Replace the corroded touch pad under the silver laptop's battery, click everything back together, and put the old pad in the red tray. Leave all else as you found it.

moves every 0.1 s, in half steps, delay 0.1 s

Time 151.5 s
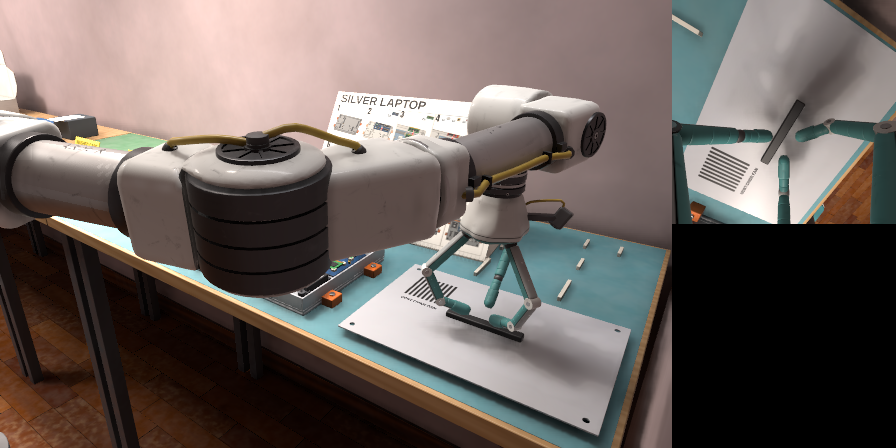C523 R550604392500600500440500420033t500477668i520512667m480511667e484534331

hold
R496500499
hold
hold
hold
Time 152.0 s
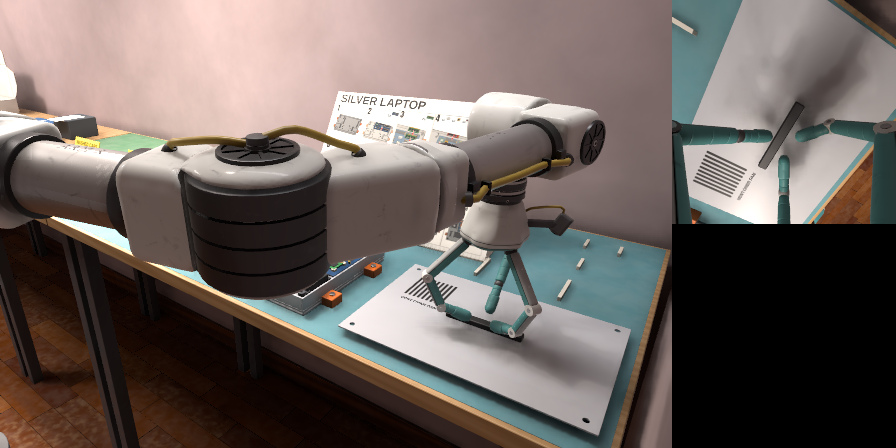C523 R550605392500600500440500420033t500477668i520512667m480511667e483535331

R496500501
R496506501
R496514501
R498518501
R498516499
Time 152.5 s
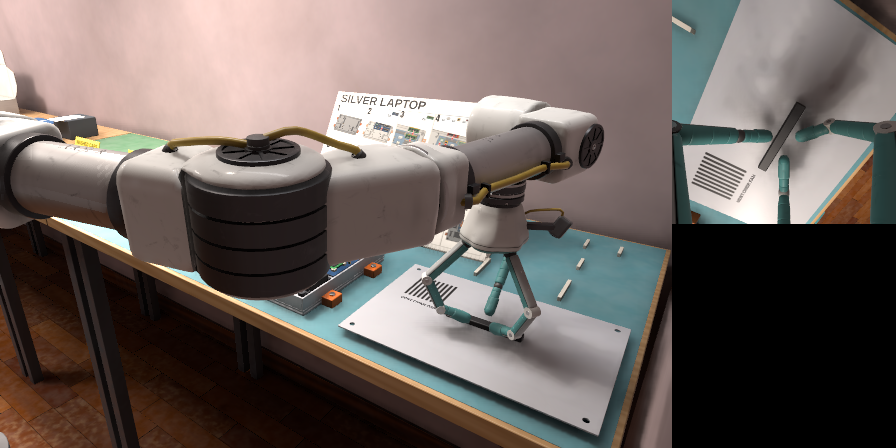C523 R550607392500600500440500420033t500477668i520512667m480511667e484535331

R498512499
hold
R496502499
hold
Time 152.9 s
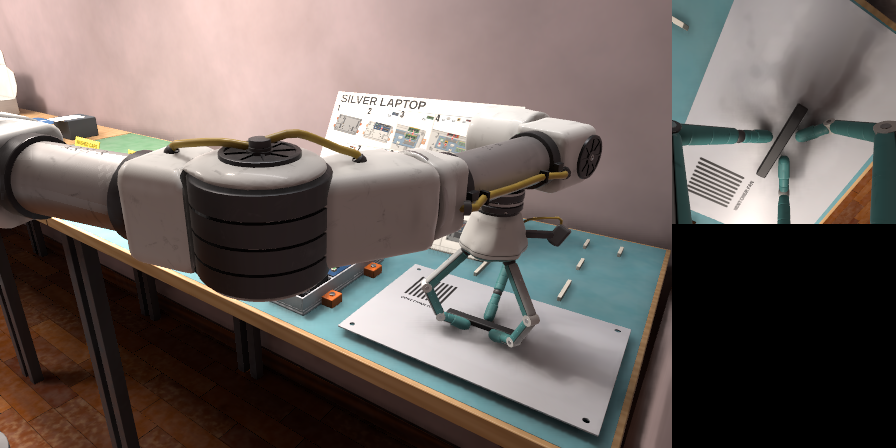C523 R550609392501600500440501420033t500477667i520512667m480511667e483535331

hold
Rt500504501i496497500m504498500
hold
Rt500504501i496497500m504498500
Rt500504501i496498500m504498500
Rt500504501i496498500m504497500
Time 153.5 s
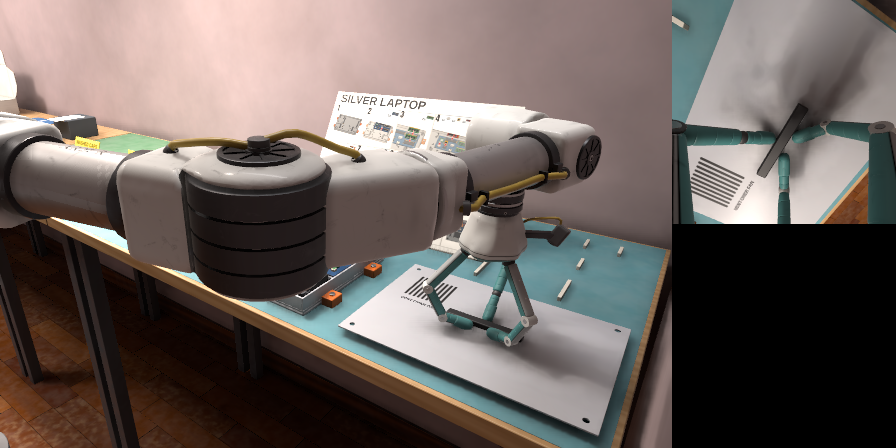C523 R550609392501600500440501420023t500482667i516509667m484509667e483535331

Rt500500501i496498500m504497500
Ri501500500m504497500
Ri501500500m504497500
Rm504497500
